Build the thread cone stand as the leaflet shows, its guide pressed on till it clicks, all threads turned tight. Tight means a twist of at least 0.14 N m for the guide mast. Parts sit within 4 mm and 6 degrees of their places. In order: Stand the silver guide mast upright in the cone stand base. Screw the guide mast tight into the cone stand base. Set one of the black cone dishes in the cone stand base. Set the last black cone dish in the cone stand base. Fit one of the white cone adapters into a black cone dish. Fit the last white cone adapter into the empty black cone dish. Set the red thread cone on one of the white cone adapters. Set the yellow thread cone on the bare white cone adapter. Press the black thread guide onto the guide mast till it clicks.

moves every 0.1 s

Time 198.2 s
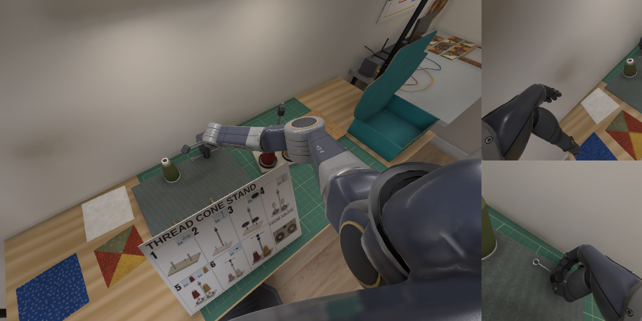C555 R460674388501600500449500586018t515527624i524561626m506560625r490540566l478539559e537589332 L371589291500600500539500408096t515512623i521394624m504394625r487393622l472396602e379585204 E477554

Rt500508498m500497499
Rt501509498i499495498m500496498r500500497
Rr500500497l501501497
Rt501510497i499493498m499495498
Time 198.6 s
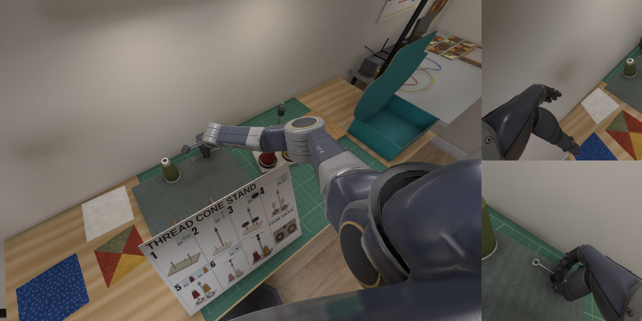C555 R460674388501600500449500586017t515528624i524560625m507559625r490540562l479539556e537589332 L371589291500600500539500408096t515512623i521394624m504394625r487393622l472396602e379585204 E477554

Rr500500497
Rt501511498r500500497l500500498
Rt501511498l500500498
Rr500501497l500500498
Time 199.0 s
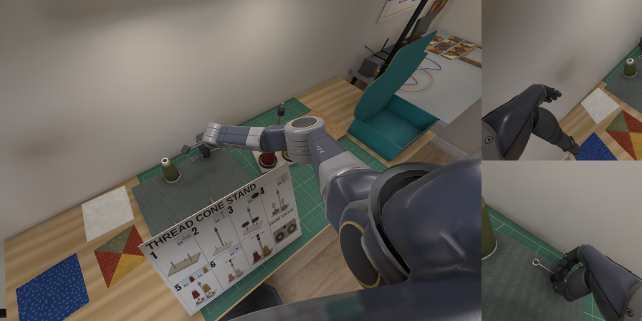C555 R460674388500600500449500586016t515528624i524560625m506558624r490540559l479540554e537589332 L371589291500600500539500408096t515512623i521394624m504394625r487393622l472396602e379585204 E477554

R502496499t501512497l500501498
R503492499i498493498
R506483500i498492498r499501499
R511474501500501500500t501512497m500495499l500501499
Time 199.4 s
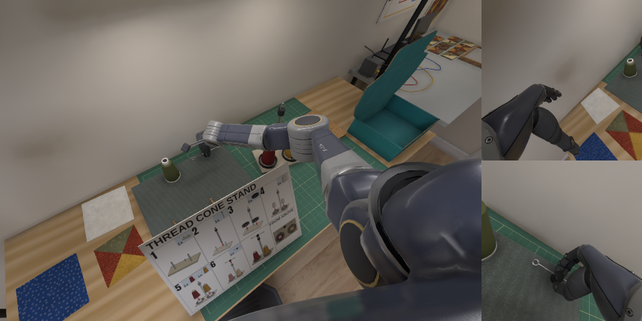C555 R460672388501600500449500586016t515528624i524560626m506558625r490541557l479541551e539588333 L371589291500600500539500408096t515512623i521394624m504394625r487393622l472396602e379585204 E477554

R518465502r499502499e525483507
R524459502499502501500t502514496i499491497m500495498e530479507
R530456503499503500500e533477505
R533456504e533478502
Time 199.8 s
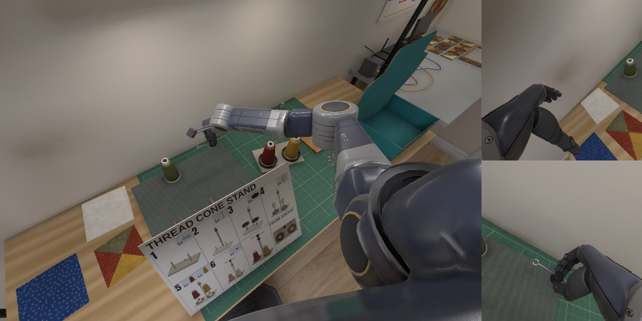C555 R470653390500600500452500588015t515529624i524560626m506558625r490542556l478542551e553579336 L371589290500600500539500408096t515512623i521394624m504394625r487393622l472396602e379585204 E477554

R534458504499502500500e532478500
R534459504500503500500e530479498
R534460504500504500500e528480496
R535462504499503500500e527480494
